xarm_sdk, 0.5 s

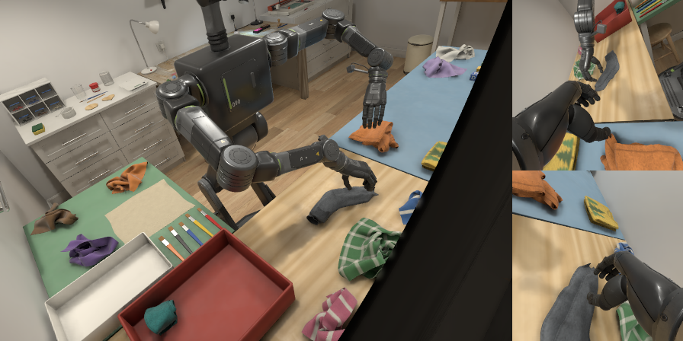R 451 125 857, 5 5 -100, 63 77 7, 39, tips 15 20 124, 21 74 125, 4 74 125, -13 75 122, -28 77 109. L 347 350 968, 3 -7 -100, -40 91 -7, 60, tips 15 -9 124, 21 -84 125, 4 -84 125, -13 -85 122, -28 -87 109. Base. Camera 843 -561 1619, -63 44 -64, 68 72 -17
right.set_servo_cartesian([450.7, 124.9, 857.0, 176.1, 0.2, 140.7])
right.set_gripper_position(346)
right.move_thumb(14.7, 19.9, 124.2)
right.move_index(21.1, 74.0, 125.4)
right.move_middle(4.1, 74.0, 125.1)
right.move_ring(-12.8, 75.5, 121.5)
right.move_little(-28.0, 77.4, 109.3)
left.set_servo_cartesian([347.3, 349.8, 967.9, -175.9, -0.1, -156.1])
left.set_gripper_position(532)
left.move_thumb(15.1, -9.1, 124.2)
left.move_index(21.0, -84.1, 125.3)
left.move_middle(3.9, -84.2, 125.4)
left.move_ring(-12.7, -85.3, 121.9)
left.move_little(-28.0, -86.9, 109.0)
base.move(0.0, 0.0, 0.0)

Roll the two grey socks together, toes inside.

right.set_servo_cartesian([454.1, 126.4, 818.1, 176.0, 0.1, 140.0])
right.move_thumb(14.8, 20.6, 124.2)
right.move_index(21.1, 73.0, 125.4)
right.move_middle(4.0, 72.9, 125.1)
right.move_ring(-12.8, 73.9, 121.5)
right.move_little(-28.0, 76.3, 109.4)
left.set_servo_cartesian([347.2, 349.7, 967.9, -175.8, -0.1, -156.2])
left.move_thumb(15.1, -9.2, 124.2)
left.move_index(21.0, -83.9, 125.3)
left.move_middle(3.9, -84.1, 125.4)
left.move_ring(-12.7, -85.1, 121.9)
left.move_little(-28.0, -86.8, 109.1)
base.move(-0.1, 0.0, 0.0)
